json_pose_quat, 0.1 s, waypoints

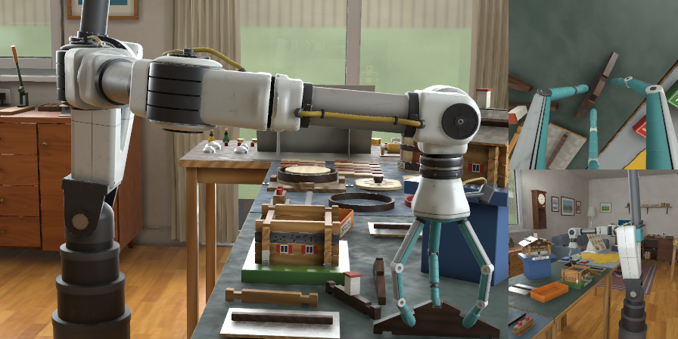R 636 -476 32, 2 0 -100, -4 -100 0, 60, tips 0 -18 199, 39 23 199, -39 23 199. Base. Camera 432 -1606 425, -5 99 -16, 100 6 1
{"arm": {"position": [0.636, -0.476, 0.032], "rotation": [0.001, -1.000, 0.021, -0.008], "gripper": 0.060, "thumb": [0.000, -0.018, 0.199], "index": [0.039, 0.023, 0.199], "middle": [-0.039, 0.023, 0.199]}, "base": [0.000, 0.000, 0.000]}

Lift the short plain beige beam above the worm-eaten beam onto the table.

{"arm": {"gripper": 0.051, "thumb": [0.000, -0.015, 0.200], "index": [0.035, 0.021, 0.200], "middle": [-0.035, 0.021, 0.200]}, "base": [0.000, 0.001, 0.000]}
